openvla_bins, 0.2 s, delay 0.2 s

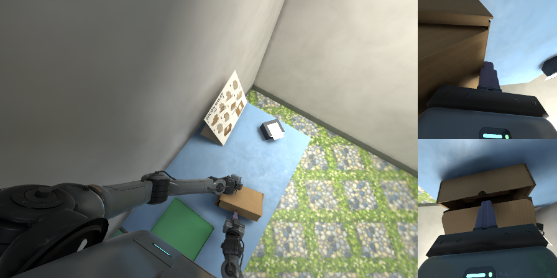R 140 415 860, 21 -20 96, -93 -34 13, 0. L 180 264 967, 43 16 89, 35 -94 0, 0. Base. Camera 1878, 0 -36 -93

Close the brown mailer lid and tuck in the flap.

130 124 135 125 127 128 0 128 128 128 133 131 128 0 128 128 128
